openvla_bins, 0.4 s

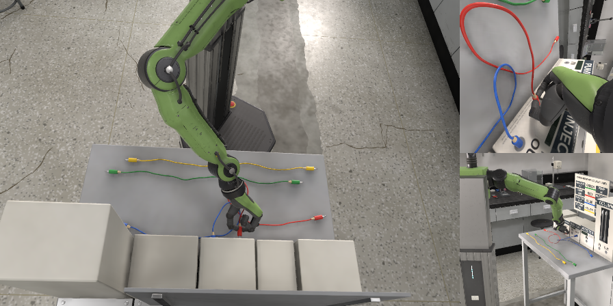R 29 229 970, -25 93 26, 93 17 32, 2, tips 19 34 107, 18 57 109, 7 45 63, -10 43 56. Base. Camera 1008, 9 -46 -88

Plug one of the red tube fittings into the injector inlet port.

124 129 129 129 128 129 0 128 128 128 128 128 128 128 128 128 128 128 128 128 128 128
